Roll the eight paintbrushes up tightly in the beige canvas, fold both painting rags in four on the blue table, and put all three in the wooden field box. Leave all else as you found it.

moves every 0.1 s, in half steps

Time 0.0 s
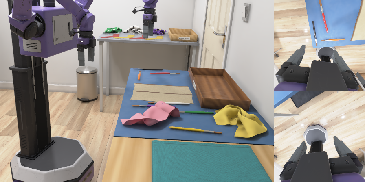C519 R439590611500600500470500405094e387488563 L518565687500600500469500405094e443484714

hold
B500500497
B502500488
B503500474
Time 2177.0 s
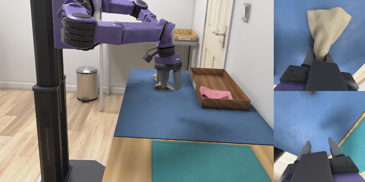C519 R536587517520598499567486427061e458527467 L538618630500600499400500496036e503527696

hold
hold
hold
hold
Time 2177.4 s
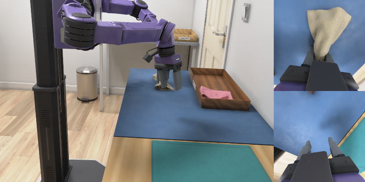C519 R536587517520598499567486427061e458527467 L538618630500600499400500496036e503527696

hold
hold
hold
hold
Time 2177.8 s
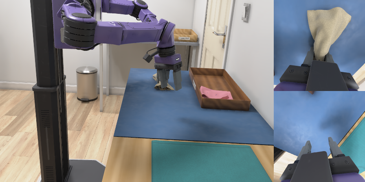C519 R536587517520598499567486427061e458527467 L538618630500600499400500496036e503527696

hold
hold
hold
hold
hold
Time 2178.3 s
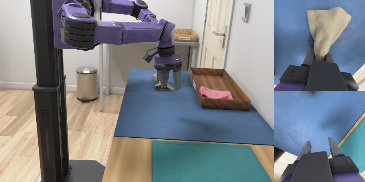C519 R536587517520598499567486427061e458527467 L538618630500600499400500496036e503527696

hold
hold
hold
hold
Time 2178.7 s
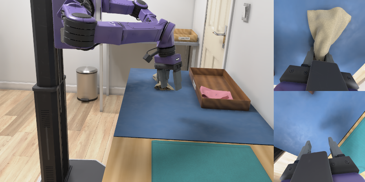C519 R536587517520598499567486427061e458527467 L538618630500600499400500496036e503527696

hold
hold
hold
hold
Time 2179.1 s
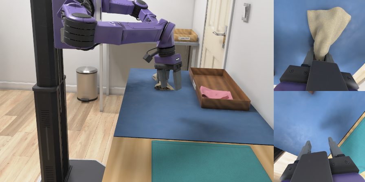C519 R536587517520598499567486427061e458527467 L538618630500600499400500496036e503527696

hold
hold
hold
hold
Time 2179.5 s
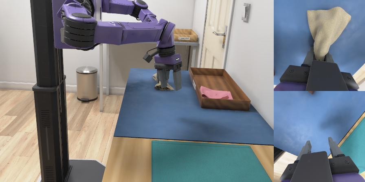C519 R536587517520598499567486427061e458527467 L538618630500600499400500496036e503527696

hold
hold
hold
hold
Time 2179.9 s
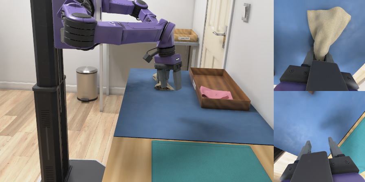C519 R536587517520598499567486427061e458527467 L538618630500600499400500496036e503527696

hold
hold
hold
hold
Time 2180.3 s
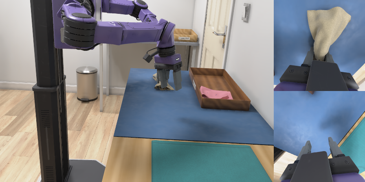C519 R536587517520598499567486427061e458527467 L538618630500600499400500496036e503527696

hold
hold
hold
hold
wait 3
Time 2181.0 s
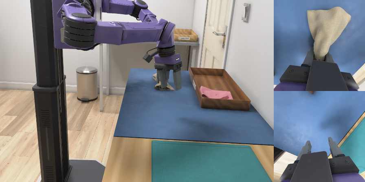C519 R536587517520598499567486427061e458527467 L538618630500600499400500496036e503527696

hold
hold
hold
hold
L501498502502500493500
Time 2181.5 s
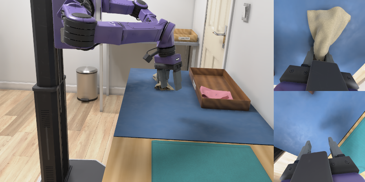C519 R536587517520598499567486427061e458527467 L538618630500600499400500496036e503527696

L501498502502500485500e494500511
L500496500502500477500
L499496498500500476500
L500494500500500476500
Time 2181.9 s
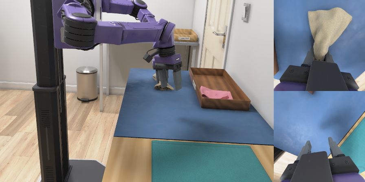C519 R536587517520598499567486427061e458527467 L538618630511599500401511496036e502526698

L500494500500500476500
L500496500502500477500
L499496498500500476500
L498496501500500476500
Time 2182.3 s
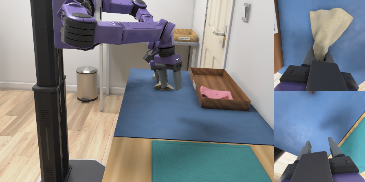C519 R536587517520598499567486427061e458527467 L538617630524597501403524496036e501526700

L498494501502500477500
L500496500500500484500
L500496500
hold
